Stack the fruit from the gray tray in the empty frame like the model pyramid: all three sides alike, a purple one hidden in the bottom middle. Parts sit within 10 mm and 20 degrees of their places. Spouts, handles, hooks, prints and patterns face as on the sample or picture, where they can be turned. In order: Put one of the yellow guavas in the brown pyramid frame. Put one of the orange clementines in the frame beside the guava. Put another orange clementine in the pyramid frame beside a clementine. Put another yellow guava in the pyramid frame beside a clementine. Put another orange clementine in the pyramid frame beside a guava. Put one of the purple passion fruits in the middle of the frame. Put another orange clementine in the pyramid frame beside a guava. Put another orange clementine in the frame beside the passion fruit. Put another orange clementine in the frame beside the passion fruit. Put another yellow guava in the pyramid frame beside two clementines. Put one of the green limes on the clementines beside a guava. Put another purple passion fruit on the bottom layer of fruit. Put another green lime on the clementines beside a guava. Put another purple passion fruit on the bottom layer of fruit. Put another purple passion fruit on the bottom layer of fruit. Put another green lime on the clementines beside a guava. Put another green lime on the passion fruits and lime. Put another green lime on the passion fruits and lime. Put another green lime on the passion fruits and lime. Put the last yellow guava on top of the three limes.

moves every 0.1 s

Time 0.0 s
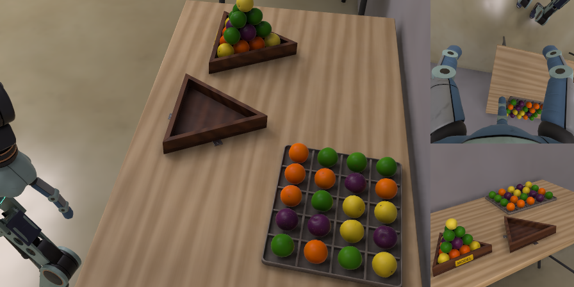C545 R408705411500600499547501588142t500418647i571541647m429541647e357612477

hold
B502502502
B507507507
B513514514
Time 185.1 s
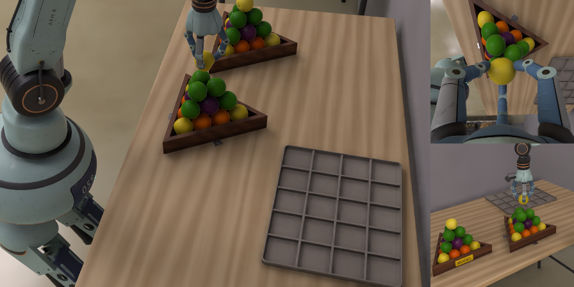C545 R492724557501600500572499431046t500469646i527515646m473516646e429616515

R500507500
R500515500
R500518501500499499500
R500517500
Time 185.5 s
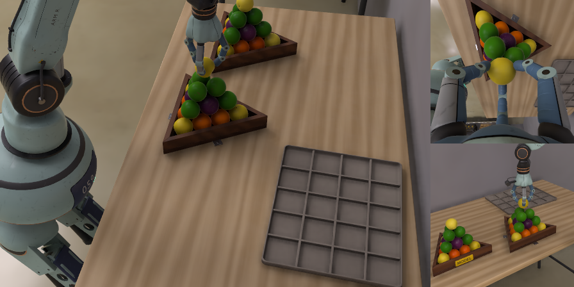C545 R492730557501600500573499431046t500469646i527515646m473516646e431617517

R500513500
R500510500t500506498i491496497m507496498
R500506500t500502499i497499499m502499499
R500503500t500499500i501500500m499501500
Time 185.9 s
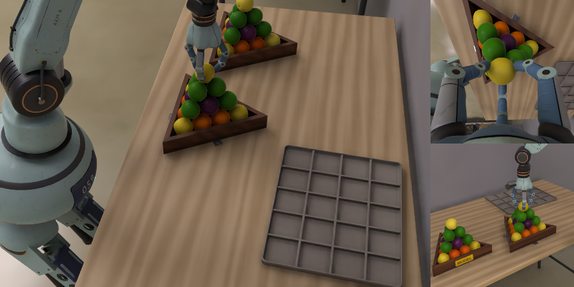C545 R492733557501600500573499431047t500468646i527516646m472516646e433618518

Rt500497500i503501500m498502500
Rt500496500i503502500m497502500
hold
hold
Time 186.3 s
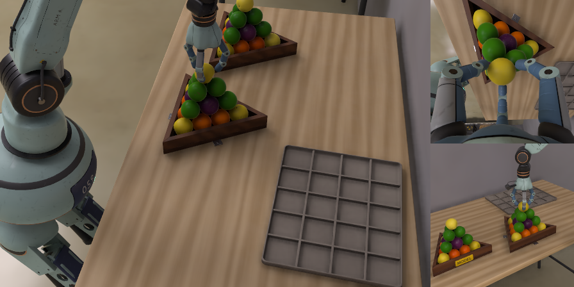C545 R492734557501600500573499431055t500464646i530518647m470518646e433618518

R500492500i502501500
R500483499t500494500i506503500m495502500
R502473495t500482500i516509500m484508501
R505466490t500479500i518510500m481510501
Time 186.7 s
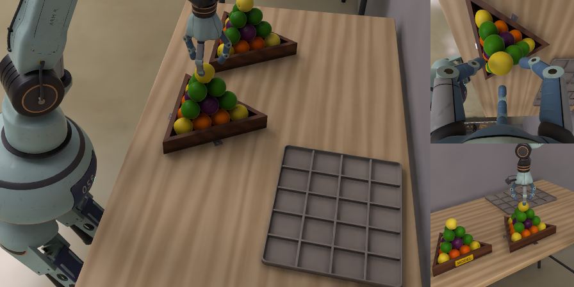C545 R492725556502600500573499431076t500453647i540523647m461523647e430617516

R511465481i514508500
R516469472
R520476465
R522483461
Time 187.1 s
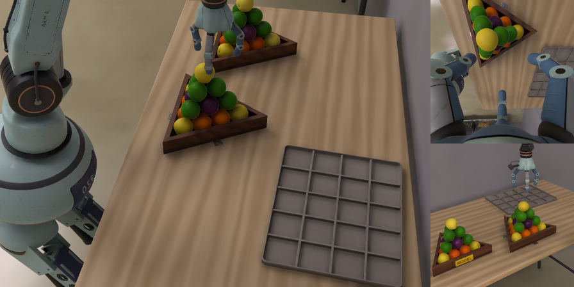C545 R499713542501600500573499431099t500442646i550528647m450529647e425614510

R522488462
R518491468
R513494476
R510496483
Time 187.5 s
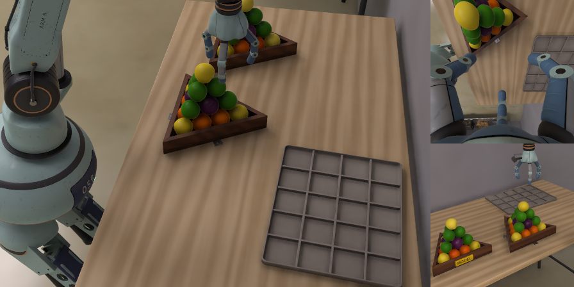C545 R506709529501600500573499431099t500442646i550529647m450529647e427615507

R505498491
hold
hold
hold
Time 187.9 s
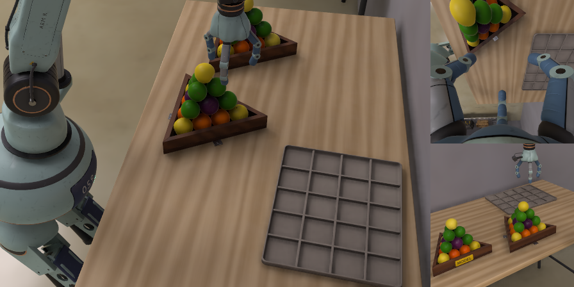C545 R507709528501600500573499431099t500442646i550529647m450529647e427615507

hold
hold
hold
hold
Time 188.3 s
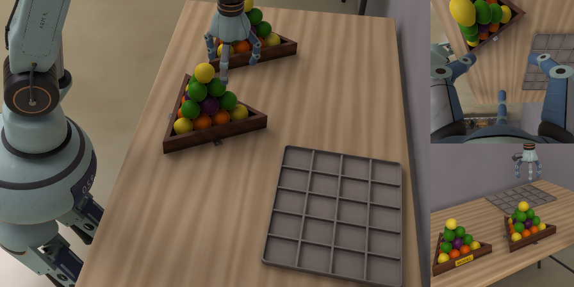C545 R507709528501600500573499431099t500442646i550529647m450529647e427615507

hold
hold
hold
hold
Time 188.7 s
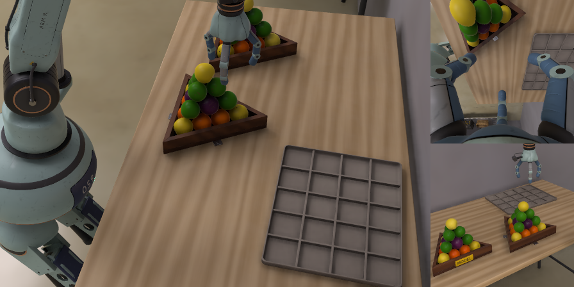C545 R507709528501600500573499431099t500442646i550529647m450529647e427615507

done
